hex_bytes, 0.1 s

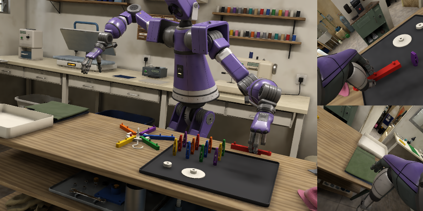R -360 267 1964, 0 100 0, -56 0 -83, 96, tips 15 -12 123, 21 106 124, 4 106 125, -13 107 122. L 386 391 1164, 1 100 0, 41 0 91, 8, tips 15 -34 124, 25 -57 125, 6 -58 125, -10 -38 58. Base. Camera 489, 2 22 98, 100 -9 0

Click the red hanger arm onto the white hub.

8008008008008008000008008008008008008008008008008008008008E48197BC8027FE7CCFFF800800800800800800800800800800800800800800800
